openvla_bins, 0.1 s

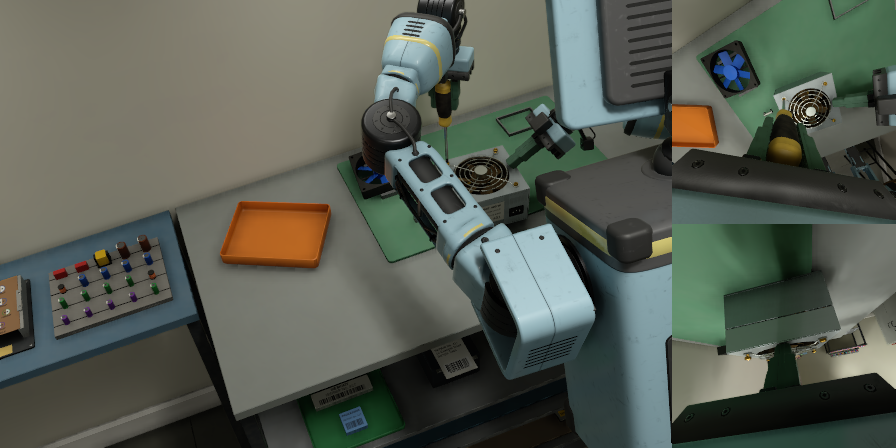R 375 -132 1634, -70 62 36, 24 68 -70, 0. L 219 -246 1555, 14 69 71, 93 17 -33, 31. Base. Camera 1235, -13 -69 -71

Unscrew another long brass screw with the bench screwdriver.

128 128 128 128 128 128 1 127 128 128 122 97 96 0 128 128 128
